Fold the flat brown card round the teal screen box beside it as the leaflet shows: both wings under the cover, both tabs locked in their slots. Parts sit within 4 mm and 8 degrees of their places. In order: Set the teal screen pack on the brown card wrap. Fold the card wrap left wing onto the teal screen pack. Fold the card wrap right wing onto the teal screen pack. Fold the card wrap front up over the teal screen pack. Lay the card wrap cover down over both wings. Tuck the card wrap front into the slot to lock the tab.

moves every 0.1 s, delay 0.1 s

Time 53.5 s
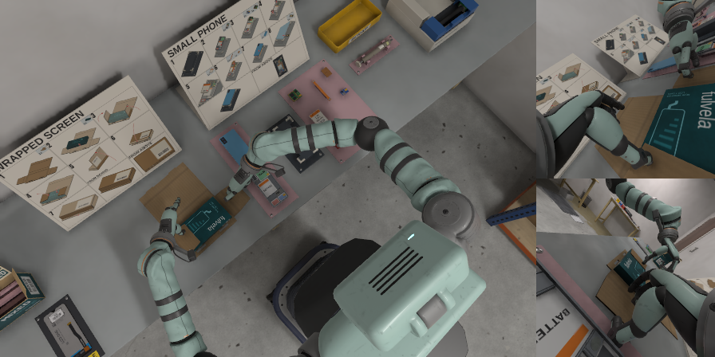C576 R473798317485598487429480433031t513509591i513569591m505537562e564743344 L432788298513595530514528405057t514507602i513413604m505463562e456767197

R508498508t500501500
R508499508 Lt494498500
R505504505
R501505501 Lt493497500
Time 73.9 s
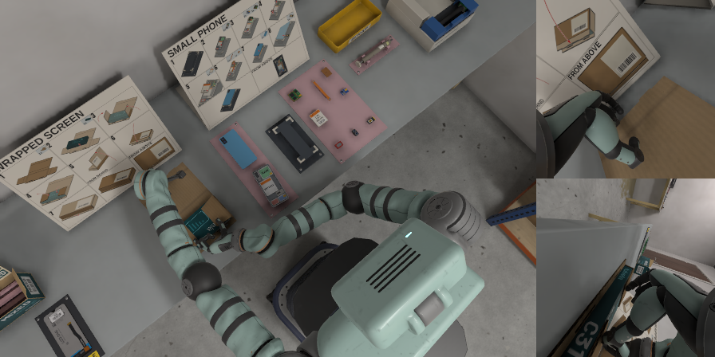C576 R451792286441552561427497432052t509493603i512580606m505537562e559774308 L415799322517597482566475429029t513490591i513432592m505463562e458739250

L503501496
Ri508500500 L503500495
Ri508499501 L502500496
Li499500500
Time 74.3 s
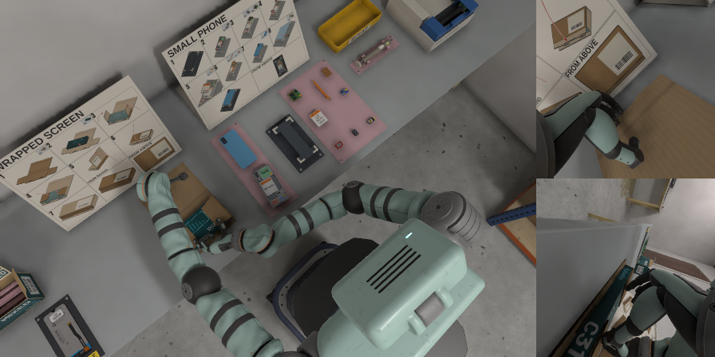C576 R451792286441552561427497432053t509493603i512580605m505537562e559774308 L416799322516597482566476429030t513490591i513431591m505463562e457742247

Ri508498501
hold
Ri508497501
Li500501500
hold
Ri508496501
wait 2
Ri508495502 Li500502501
hold
Ri508494502 L501500497
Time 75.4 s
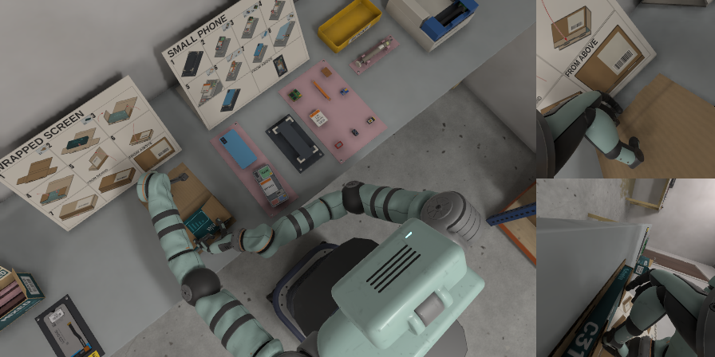C576 R451792286440552561427496432052t509493603i513580606m505537562e559774308 L416799321516597482566476429030t513490591i513431591m505463562e457742247

L502501496
hold
Ri509495501 Li500504500
Ri509496501 Li500505500
hold
Li500506500
Ri508497501 L501496497499500499500
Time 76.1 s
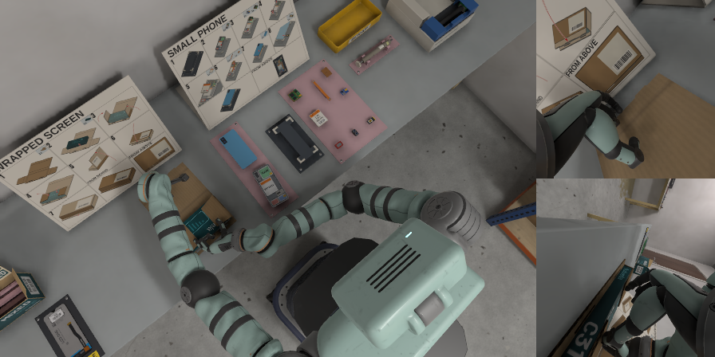C576 R451792286440552561427496432052t509493603i513579606m505537562e559774308 L417799321516597482566476429031t513490591i513429591m505463562e457743246

L501488496498500498500
Ri509497501 L502480495498500498500i501508499
L503476494497500498500
Ri509498501 L504476493497500497500i501510499
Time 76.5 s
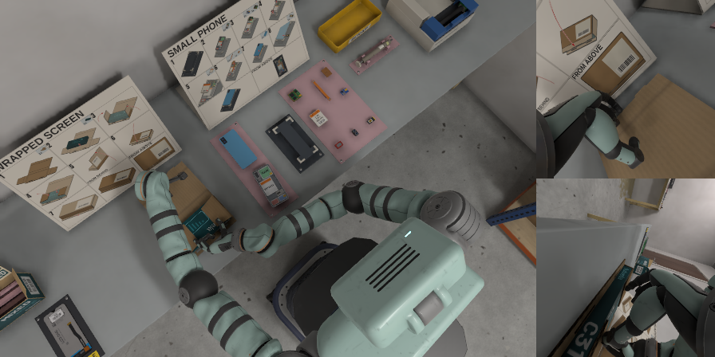C576 R451792286440552561427496432052t509493603i513580606m505537562e559774308 L417794320518596481565474429032t513490591i512427592m505463562e455742245

L506477492497500497500i501511498
L507477491496500497500i501512498
L508478489496500497500i501514498
Ri508498500 L508481489497500497500i502514498
